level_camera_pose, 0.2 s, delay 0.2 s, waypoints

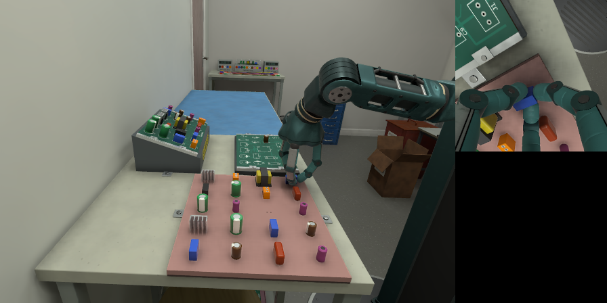R 169 294 538, 0 100 0, 48 0 -88, 10, tips 0 -14 153, 10 6 152, -12 7 153. Base. Camera 1100, 1 40 92, 100 -3 0
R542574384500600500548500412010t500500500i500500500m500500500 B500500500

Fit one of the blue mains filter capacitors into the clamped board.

R535566404500600500548500412000t500509496i494496496m511493494
